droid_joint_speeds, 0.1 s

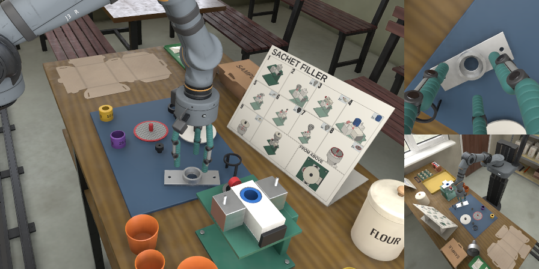R joints 25 -25 58 95 -9 32 -85, 598 -72 81, -1 -1 -100, -97 22 1, 67. Torso joints 927. Base. Camera 206 -679 710, 45 66 -60, 85 -52 7

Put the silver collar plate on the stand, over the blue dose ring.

[0.00, 0.00, 0.00, 0.00, 0.00, 0.00, 0.00, 0.48, 0.000, 0.000, 0.000, 0.00]
